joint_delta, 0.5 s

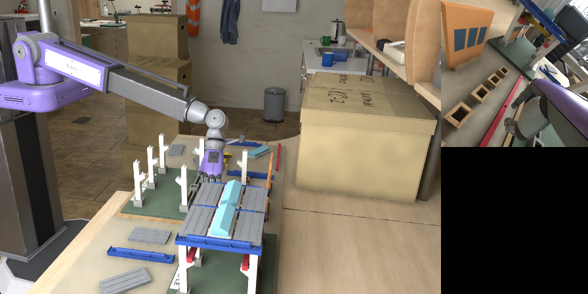R joints 7 77 296 -31 -71 83, 830 -176 55, -1 12 -99, 15 -98 -12, 8, tips 15 29 122, 15 66 123, 6 36 87, -8 31 78, -19 32 71. Torso joints 695. Base. Camera 1152 -1245 673, -26 89 -38, 96 29 2

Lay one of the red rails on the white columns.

R527499492519621287502t500498500i500502500m500500500r500500500l500501500 B500500500
